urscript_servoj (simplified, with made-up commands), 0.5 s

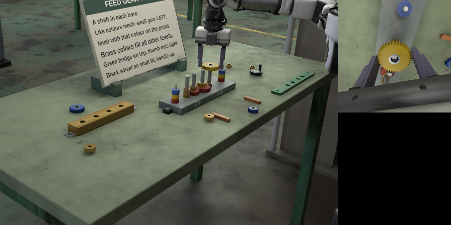R joints 64 95 -83 109 -83 94 -71, 705 -74 926, 0 1 -100, -89 -45 0, 60. Torso joints 603. Base. Camera -115 1162 1411, 57 -71 -41, -77 -64 4
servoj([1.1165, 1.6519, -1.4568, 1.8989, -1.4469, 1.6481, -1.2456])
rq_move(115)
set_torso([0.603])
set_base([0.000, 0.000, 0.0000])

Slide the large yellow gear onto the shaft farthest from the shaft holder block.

servoj([1.1174, 1.6112, -1.5237, 1.9101, -1.5068, 1.5995, -1.1834])
rq_move(128)
